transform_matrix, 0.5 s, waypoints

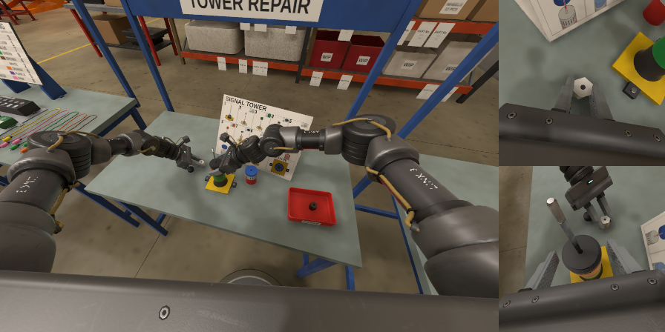R 553 161 131, 17 75 -65, 98 -22 0, 80. L 648 268 21, 20 -65 -73, -95 -30 0, 25. Base. Camera 126 4 665, 62 3 -78, 5 -100 0
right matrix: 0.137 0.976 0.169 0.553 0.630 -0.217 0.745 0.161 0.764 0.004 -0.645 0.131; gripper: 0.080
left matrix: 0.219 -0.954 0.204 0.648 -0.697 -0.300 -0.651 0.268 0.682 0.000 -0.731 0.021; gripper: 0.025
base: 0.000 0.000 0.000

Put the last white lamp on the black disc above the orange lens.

right matrix: 0.146 0.976 0.163 0.546 0.660 -0.219 0.719 0.101 0.737 0.003 -0.676 0.164
left matrix: 0.219 -0.954 0.205 0.640 -0.698 -0.300 -0.651 0.259 0.682 -0.001 -0.731 0.104; gripper: 0.000
